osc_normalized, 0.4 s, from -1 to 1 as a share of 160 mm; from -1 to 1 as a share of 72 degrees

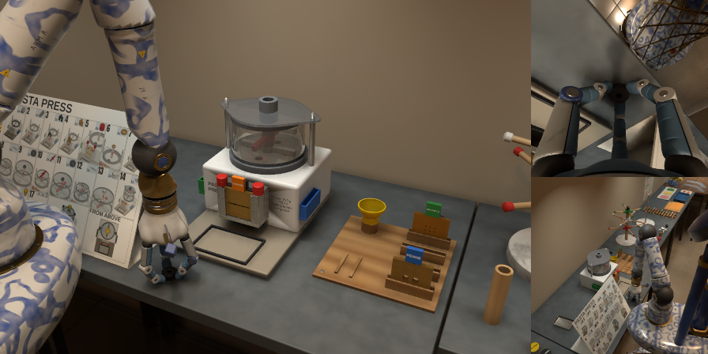R 230 -216 16, 0 1 -100, -2 100 1, 23, tips 0 -19 146, 16 10 146, -17 10 145. Base. Camera -490 -583 654, 85 21 -48, 23 -97 -2

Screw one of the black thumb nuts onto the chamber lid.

[0.001, 0.000, 0.059, 0.000, 0.000, 0.000, 0.90, 0.000, 0.023, -0.015, -0.022, -0.014, -0.021, 0.018, -0.021, -0.020, 0.000, 0.000, 0.000]
